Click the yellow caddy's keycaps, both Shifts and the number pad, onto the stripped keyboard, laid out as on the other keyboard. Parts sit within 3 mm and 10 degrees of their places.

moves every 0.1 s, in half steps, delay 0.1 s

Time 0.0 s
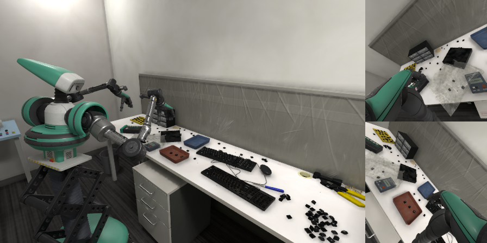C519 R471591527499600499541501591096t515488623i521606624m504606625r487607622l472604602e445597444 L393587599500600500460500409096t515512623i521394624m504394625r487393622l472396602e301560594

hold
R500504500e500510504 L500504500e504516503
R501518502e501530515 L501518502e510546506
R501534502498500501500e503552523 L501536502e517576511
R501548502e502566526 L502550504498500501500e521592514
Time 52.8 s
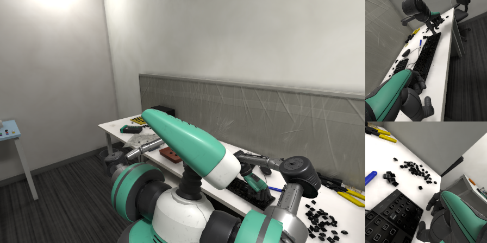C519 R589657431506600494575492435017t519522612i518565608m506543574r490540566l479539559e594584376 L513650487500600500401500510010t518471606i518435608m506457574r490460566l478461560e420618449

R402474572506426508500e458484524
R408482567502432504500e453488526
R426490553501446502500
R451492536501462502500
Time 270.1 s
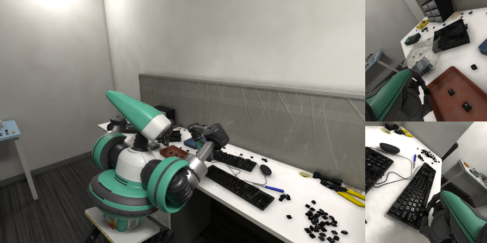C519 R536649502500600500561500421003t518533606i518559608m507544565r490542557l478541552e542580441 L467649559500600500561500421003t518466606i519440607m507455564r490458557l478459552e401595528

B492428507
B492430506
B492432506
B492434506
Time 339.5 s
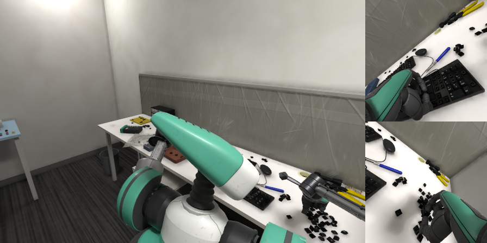C519 R630651403500600500577500563004t518533607i519559608m507545564r489542558l478542552e627591306 L579655453503600504435505424000t518464603i519443604m506457572r490460564l479461558e479578446

R408526597e478482633 L382484551496476505500e397502501
R410530596501502502500e469492628 L382486551497476504500e388524501
R416536590499502503500e463506620 L382492551499476503500e386540497
R426538580497500504500e461514603 L384492550500476500500e387552490
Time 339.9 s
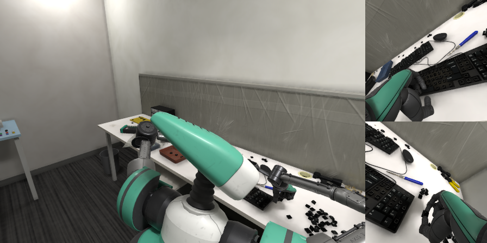C519 R611656424500600500578500563004t518533607i519559608m507545564r489542558l478542552e623586334 L555651463500600500449501414010t518471606i518436608m506457574r490460566l479461560e457579447

R448532556498500505500 L392494548500478500500
R469522532498500505500 L405496542499482503500
R487510514 L433496527499486503500
L459496516501490502500
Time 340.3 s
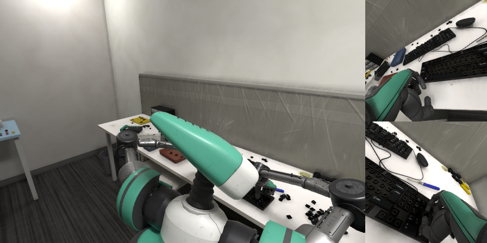C519 R597663439497600497578504562004t518533607i519559608m507545564r489542558l478542552e617589351 L529649475501600500465500406010t518471606i518436608m506457574r490460566l479461560e436589443

L481500507
R502500499 L493502504
hold
hold
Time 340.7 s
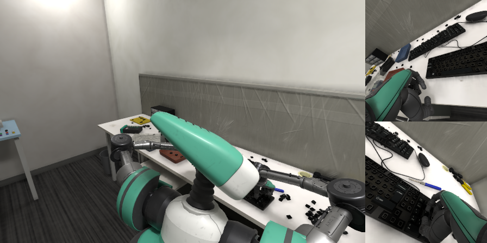C519 R596664440496600497578504562004t518533607i519559608m507545564r489542558l478542552e616590351 L524649477500600500470500405010t518471606i518436608m506457574r490460566l479461560e431591441

R501510502499498498500
R502518504
R501522502
R500518500
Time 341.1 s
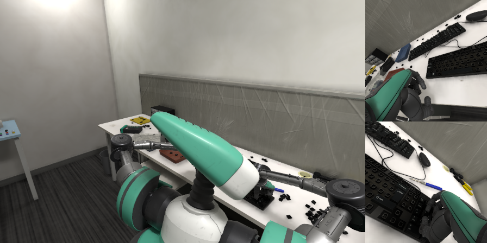C519 R597666440497600497578504563004t518533607i519559608m507545564r489542558l478542552e616591352 L524649477500600500470500405010t518471606i518436608m506457574r490460566l479461560e431591441

hold
hold
R500506500 L500500500
hold
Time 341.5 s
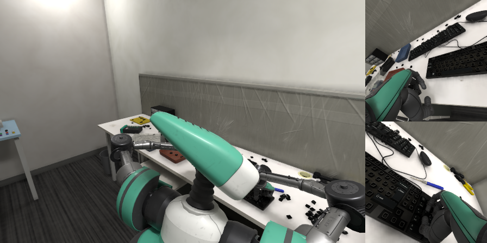C519 R597667440497600497578504563004t518533606i519559608m507545564r489542558l478542552e616592353 L524649477500600500470500405010t518471606i518436608m506457574r490460566l479461560e431591442

hold
R499500498
R499494498
R499498498
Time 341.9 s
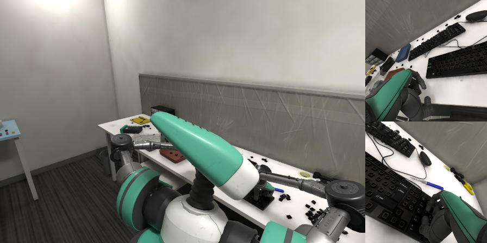C519 R596667440497600497578504563004t518533606i519559608m507545564r489542558l478542552e616592353 L524649477500600500470500405010t518471606i518436608m506457574r490460566l479461560e431591441

R499502498
R499506498
R501508497
R502508499
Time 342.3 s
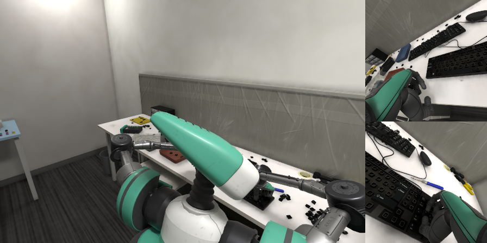C519 R596667440497600497578504563003t518533606i519559608m507545564r489542558l478542552e616592352 L523649477500600500470500405010t518471606i518436608m506457574r490460566l479461560e431591441

hold
hold
R500504500498500501500
hold
hold
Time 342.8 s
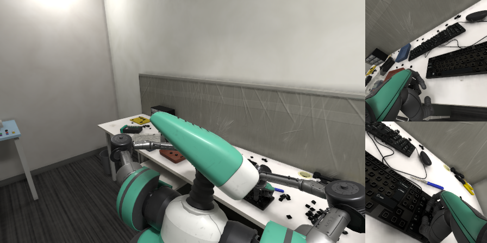C519 R596667440497600497578504563003t518533606i519559608m507545564r489542558l478542552e616592352 L523649477500600500470500405010t518471606i518436608m506457574r490460566l479461560e431591441

Rt501502499
Rt500501500i500499500
Rt500499500i500501500
Rt500498500i500502500
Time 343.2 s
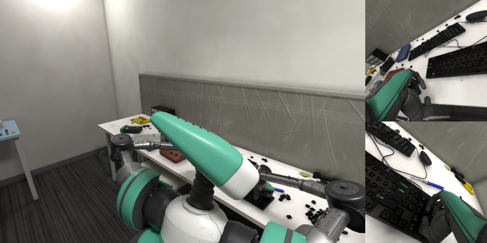C519 R596667440497600497578504563004t518533606i519559608m507545564r489542558l478542552e616592353 L523649477500600500470500405010t518471606i518436608m506457574r490460566l479461560e431591442

Rt500497501i500502500
Rt500497500i500503500
Rt500496500i500504500
Ri500505500
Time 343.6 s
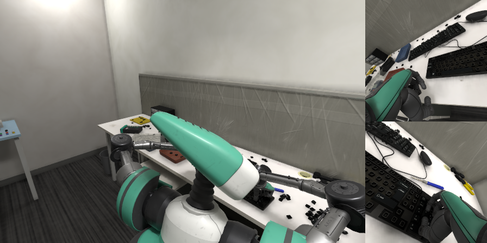C519 R596667440497600497578504563007t518531605i519561607m507545564r489542558l478542552e616592353 L523649477500600500470500405010t518471606i518436608m506457574r490460566l479461560e431591441

Rt500496501i499504501
Ri499503501
Rt500498502
hold
Ri500501501
R501502497
R501492497
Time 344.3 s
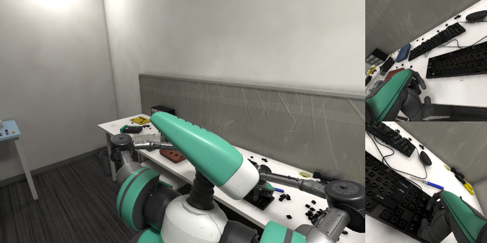C519 R596667440497600497578504563012t518528606i518565608m507545564r489542558l478542552e616592353 L523649477500600500470500405010t518471606i518436608m506457574r490460566l479461560e431591441

R503482501501500497500i500500501e498484496
R508484507512500487500t500500501i500500499m500500501r500500501l500500501
R510490511519500479500t500502499m500499505r500498503
R508502507517500480500i499499499m500500506r501497504l501497503
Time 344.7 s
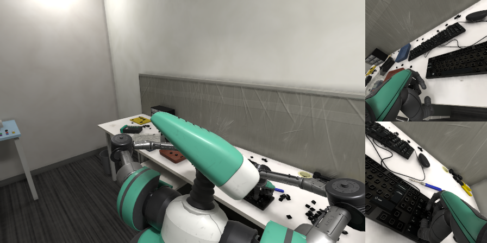C519 R597665440499600498578502563013t518527607i518565609m507545564r489542558l478542552e616590352 L524649477500600500470500405010t518471606i518436608m506457574r490460566l479461560e431591441

R505508504512500487500m500500506r501497504l500499503
R500508500t499501500m500500505
R496506497r500500502l500500502
R495508496r500502503l501499504
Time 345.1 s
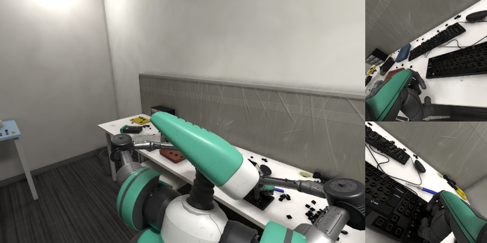C519 R599665442511599509577486562010t518529605i518564608m507544571r491539562l478540555e616590353 L524649477500600500470500405010t518471606i518436608m506457574r490460566l479461560e431591441

R495508496
R495508496t500499502r500501501l500500502
R498508496t500498502r500500501l500500501
R498508496t501498503
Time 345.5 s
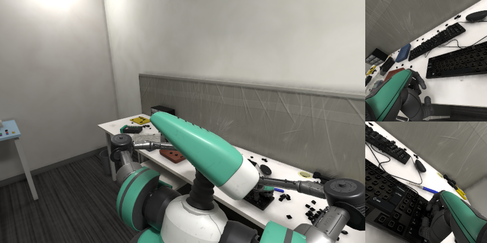C519 R598666441511599509577486563008t517531605i518564608m507544573r491540565l479539559e616590353 L523649477500600500470500405010t518471606i518436608m506457574r490460566l479461560e431591441

R499506498t501497503
R499500498
R499492498
R495490491
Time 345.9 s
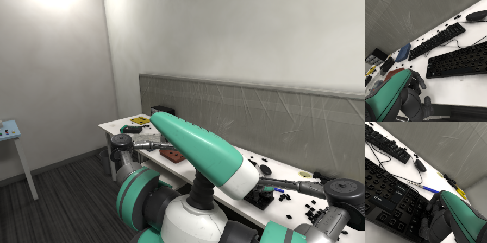C519 R598666441511599509577486563010t517529607i518564608m507544573r491540566l478539559e616590353 L523649477500600500470500405010t518471606i518436608m506457574r490460566l479461560e431591441

R494490485m500500501
R496494488t500501499e500490496
hold
R497500499
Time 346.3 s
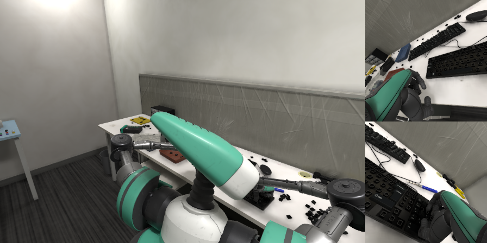C519 R597665439511599509577486562011t518528608i518564608m507544573r491540566l478539559e616589351 L524649477500600500470500405010t518471606i518436608m506457574r490460566l479461560e431591442

R499500498499500498500
hold
hold
R505498511
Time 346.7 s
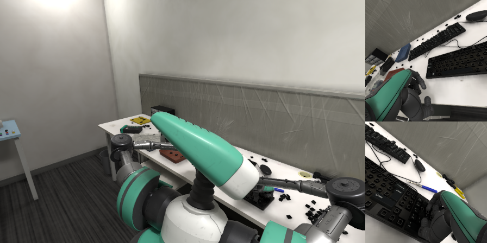C519 R597665439511599509577486563010t518529607i518564608m507544574r491540566l479539559e616588352 L524649477500600500470500405010t518471606i518436608m506457574r490460566l479461560e431591441

R511496521
R511500521501500502500
R508504516
R502506508
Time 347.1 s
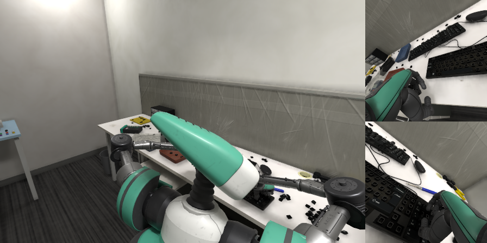C519 R598664441511599508577486563010t518529607i518564608m507544574r491540566l479539559e615589353 L524649477500600500470500405010t518471606i518436608m506457574r490460566l479461560e431591441

R496506502
R495504498
R495502498
R495502498
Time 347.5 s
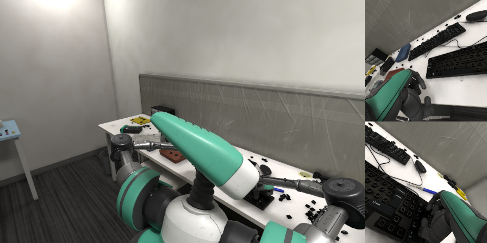C519 R598666443511599509577486562010t518529607i518564608m507544574r491540566l479539559e615590354 L524649477500600500470500405010t518471606i518436608m506457574r490460566l479461560e431591442

R495504498
hold
R497504499
R497502499
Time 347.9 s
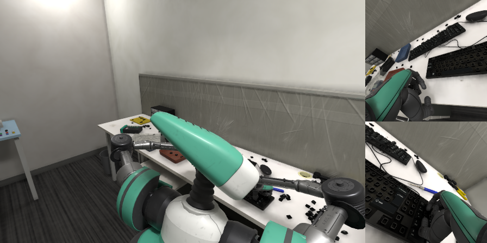C519 R597666443511599509577486562009t518530606i518564608m507544574r491540566l478539559e615590354 L524649477500600500470500405010t518471606i518436608m506457574r490460566l479461560e431591442

R497498499
R497490499
R499484494
R499486485
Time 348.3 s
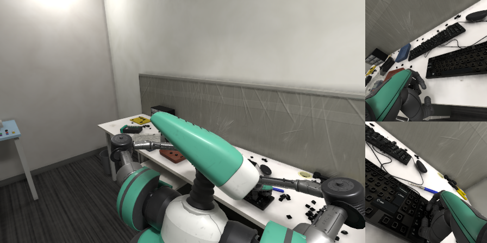C519 R597666443510599509577486562009t518530606i518564608m507544574r491540566l478539559e615590354 L524649477500600500470500405010t518471606i518436608m506457574r490460566l479461560e431591442

R500494478e506488486
R500498482
hold
hold
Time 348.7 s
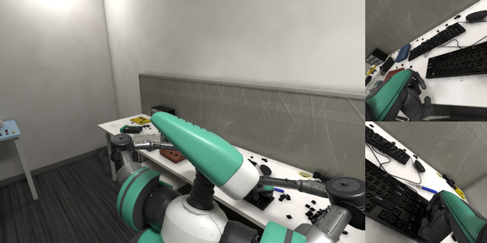C519 R597664439511599509577486562010t518529607i518564608m507544574r491540566l478539559e616588351 L524649477500600500470500405010t518471606i518436608m506457574r490460566l479461560e431591442

hold
R505500506498500501500t499494500i499506500
R512502514497500504500t499489501i499511500
R515502517496500505500
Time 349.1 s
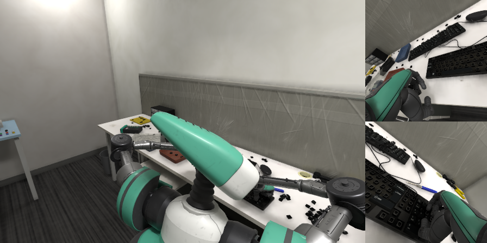C519 R597664440510599508577487563014t517527607i517567608m507544574r491540566l478539559e616588351 L524649477500600500470500405010t518471606i518436608m506457574r490460566l479461560e431591442

R516502519496500505500t499493500i499506500
R516500519496500505500
R515502517496500506500
R511506512497500504500
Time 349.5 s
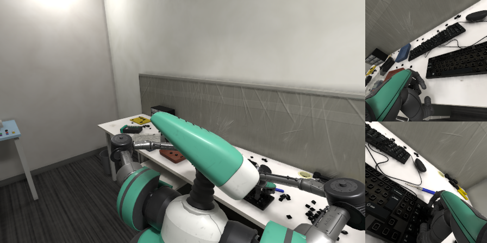C519 R601665444506600505577492563027t516518607i516575608m507544574r491540566l479539559e616590353 L524649477500600500470500405010t518471606i518436608m506457574r490460566l479461560e431591442

R505514506
R501520502
R502524499500500500500
R501534497t501500500e498510505
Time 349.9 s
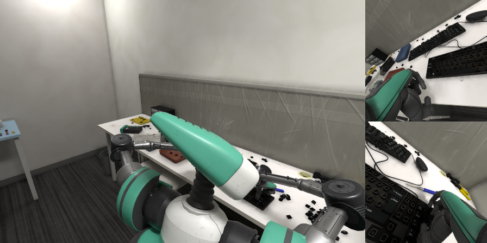C519 R602667445505600504577493563027t515518606i516576608m507544574r491540566l479539559e615592354 L523649477500600500470500405010t518471606i518436608m506457574r490460566l479461560e431591442

R501544497e497512508
R504544498 L504502503
R505544497
Rt503497502
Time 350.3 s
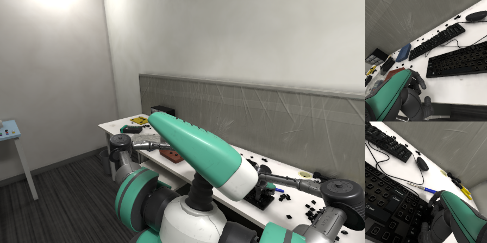C519 R601667445504600504577495563024t514520605i516576608m507544574r491540566l479539559e615592354 L523649477500600501470501405010t518471606i518436608m506457574r490460566l479461560e431591442

Rt504496502
R508540498t503500502i500497500
R508528498t503506501i501492500
R506510499t502505501i500498499
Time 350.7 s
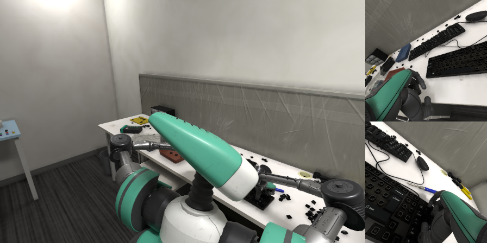C519 R601668445503600503577495563023t514521605i516574608m507544574r491540566l479539559e615592354 L523649477500600501470501405010t518471606i518436608m506457574r490460566l479461560e432591442

R502480499503498496500t502508499i501492497m500500498r499500498l500500498
R495450498503490496500t502505500i501496498m500500497r500500497
R479440498501466497500t501504500i501495499m500500497r500500497l501500497e510468470
R462452497497438499500t501504500i501497500m500500497r500501498l501501498e515476463
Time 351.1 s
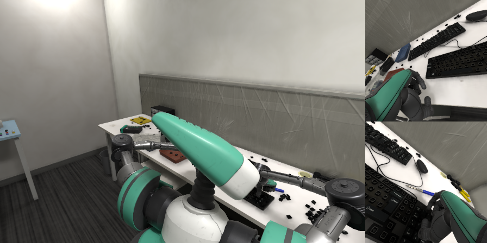C519 R601663445504600503576495565013t517527605i518567606m507544572r490540564l478539558e616590352 L524649478500600500470500405010t518471606i518436608m506457574r490460566l479461560e431592442

R454468499496424502500t500497501i500500502m499500503r500500503l500500502e518490461
R453474501496422502500t501500501i500499502e517496467
R453478500496422502500t501505498i501494498m500500502r500500502l500500502e512500476
R451480500495420503500t500501500i500499500m500500501r500500501l500500501e510506484
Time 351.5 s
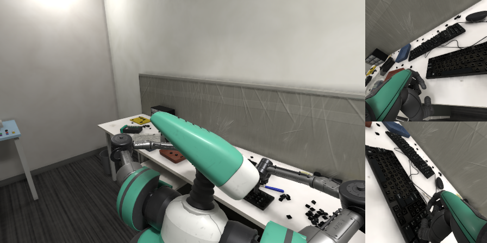C519 R591655445502600502529498596012t518528606i518565608m506544573r490540566l478539559e619586345 L524649477500600500470500405010t518471606i518436608m506457574r490460566l479461560e431591442

R451478500496420502500t500503499i500496499
R452484498498422501500t500498502i499503502m500500501
R453490500501422502500t500499501
R453492500501422502500
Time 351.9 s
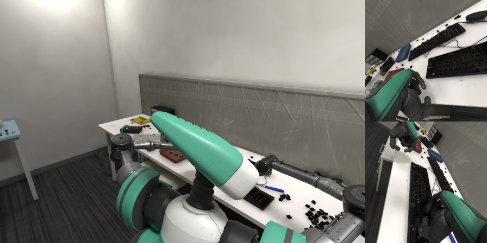C519 R580651444501600500472500596008t518531606i518563607m506543574r490540566l478539559e620589344 L524649477500600500470500405010t518471606i518436608m506457574r490460566l479461560e431591442

R450494499500422500500
R453494500500424500500e482534543
R462496499500440500500
R475496499500458500500
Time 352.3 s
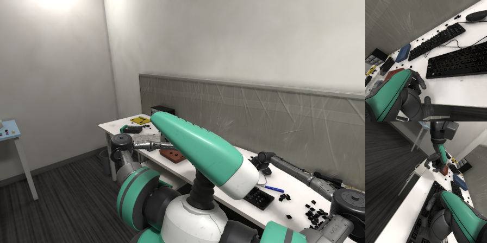C519 R570649445500600500426500567009t518530606i518565608m506544574r490540566l478539560e619598350 L524649477500600500470500405010t518471606i518436608m506457574r490460566l479461560e431591442

R487498497500478500500
hold
hold
R500502500
hold
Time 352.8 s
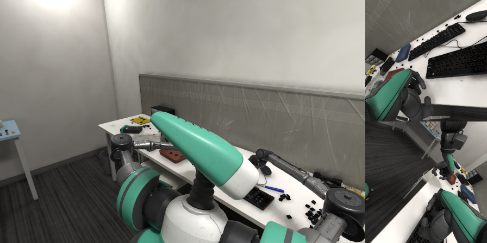C519 R568649444500600500417500556009t518530606i518565608m506544574r490540566l478539560e617600354 L524649477500600500470500405010t518471606i518436608m506457574r490460566l479461560e431591442

hold
hold
R500500500
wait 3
R500500500 B500503500
B501508499
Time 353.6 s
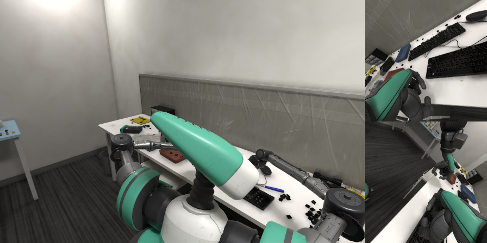C519 R568649445500600500417500556009t518530606i518565608m506544574r490540566l478539560e617600354 L524649477500600500470500405010t518471606i518436608m506457574r490460566l479461560e431591442

B502514499
B503519498
B504525498
B505530497
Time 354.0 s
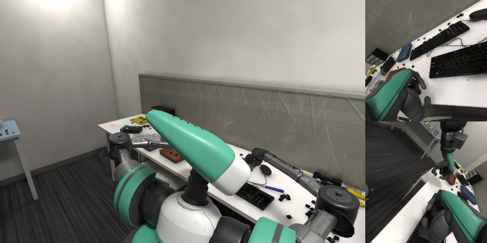C519 R564649449500600500418500557009t518530606i518565608m506544574r490540566l478539560e613600357 L520649482500600500469500405010t518471606i518436608m506457574r490460566l479461560e428591445

B505535497
B505540496
B506545496
B507549496
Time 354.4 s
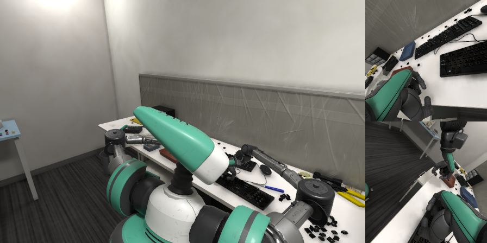C519 R554649459500600500418500558009t518530606i518565608m506544574r490540566l478539560e603600366 L510649492500600500468500405010t518471606i518436608m506457574r490460566l479461560e419591456

B508554495
B509558495
B509561494
B509564494
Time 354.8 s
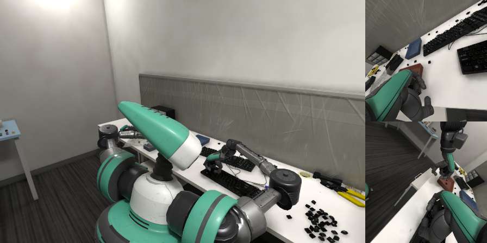C519 R539649475500600500419500559009t518530606i518565608m506544574r490540566l478539560e587600381 L496649509500600500467500406010t518471606i518436608m506457574r490460566l479461560e405591473

B510567494
B511570494
B511572494
B511573493
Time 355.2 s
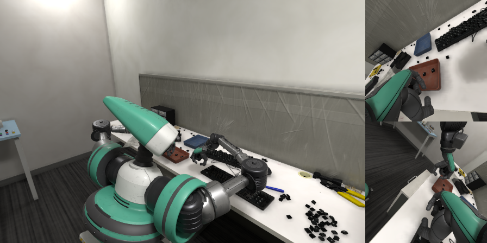C519 R521649495500600500420500560009t518530606i518565608m506544574r490540566l478539560e568600399 L479649529500600500465500406010t518471606i518436608m506457574r490460566l479461560e387591495

B511574493
B511575493
B511576493
B511576493
